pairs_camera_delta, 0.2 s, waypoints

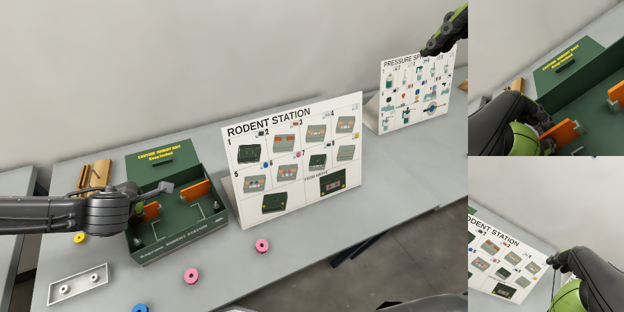R 308 -118 302, 0 66 76, -20 -74 64, 96, tips 15 -12 123, 21 106 124, 4 106 125, -13 107 122, -28 104 102. L -243 140 595, 2 63 78, 46 69 -57, 4, tips 15 -37 124, 24 -56 125, 6 -56 125, -10 -43 56, -22 -42 51. Base. Camera 628, 0 -65 -76

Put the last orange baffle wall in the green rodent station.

R: position x=+0 y=+0 z=+0 rotation rx=+0.1 ry=+0.0 rz=+0.0 | L: position x=+0 y=+0 z=+0 rotation rx=-0.6 ry=-0.2 rz=-0.4 grip=+25 thumb thumb_x=+0 thumb_y=+17 thumb_z=+0 index index_x=+0 index_y=-18 index_z=+0 middle middle_x=+0 middle_y=-17 middle_z=+0 ring ring_x=+0 ring_y=+0 ring_z=+3 little little_x=+0 little_y=+2 little_z=+4 | base forward=+0 left=+0 turn_left=+0.0
